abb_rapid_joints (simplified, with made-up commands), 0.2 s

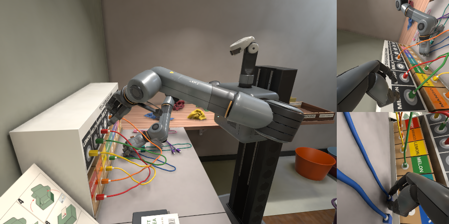R joints 61 57 -92 105 -4 -60 61, 646 -132 17, 52 -48 -71, 79 58 19, 1, tips 15 34 123, 25 58 124, 6 44 66, -13 41 58. L joints 89 71 -65 92 121 -46 -66, 693 146 333, 63 -17 -76, 5 98 -18, 12, tips 16 -27 123, 25 -66 125, 6 -43 75, -13 -40 66. Torso joints 554. Base. Camera 654 765 567, -26 -91 -33, -96 27 1
T_ROB_R: MoveAbsJ [61.1,56.7,-91.6,105.2,-4.5,-59.5,60.9], v10, fine, tool0;
T_ROB_R: g_MoveTo 0.9;
T_ROB_R: Set_thumb [14.6,33.6,122.7];
T_ROB_R: Set_index [24.5,58.3,124.4];
T_ROB_R: Set_middle [5.6,43.7,66.1];
T_ROB_R: Set_ring [-13.4,41.0,58.3];
T_ROB_L: MoveAbsJ [89.3,70.8,-65.5,92.1,120.5,-45.5,-65.6], v10, fine, tool0;
T_ROB_L: g_MoveTo 11.6;
T_ROB_L: Set_thumb [16.3,-26.8,122.9];
T_ROB_L: Set_index [25.3,-66.3,124.6];
T_ROB_L: Set_middle [5.6,-43.5,74.9];
T_ROB_L: Set_ring [-13.1,-40.5,66.5];
Set_torso [554.3];
Set_base [0.0,0.0,0.0];

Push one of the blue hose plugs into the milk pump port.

T_ROB_R: MoveAbsJ [61.3,57.3,-91.4,106.3,-3.9,-59.9,60.4], v30, fine, tool0;
T_ROB_R: g_MoveTo 0.2;
T_ROB_R: Set_thumb [19.4,49.6,117.7];
T_ROB_R: Set_index [22.6,41.4,117.0];
T_ROB_R: Set_middle [5.6,43.6,65.1];
T_ROB_R: Set_ring [-13.2,41.4,57.3];
T_ROB_L: MoveAbsJ [89.3,70.7,-65.5,92.1,120.5,-45.5,-65.6], v10, fine, tool0;
T_ROB_L: g_MoveTo 11.8;
T_ROB_L: Set_thumb [16.0,-26.7,122.9];
T_ROB_L: Set_index [24.9,-66.6,124.6];
T_ROB_L: Set_middle [5.6,-43.4,75.0];
T_ROB_L: Set_ring [-13.3,-40.4,66.6];
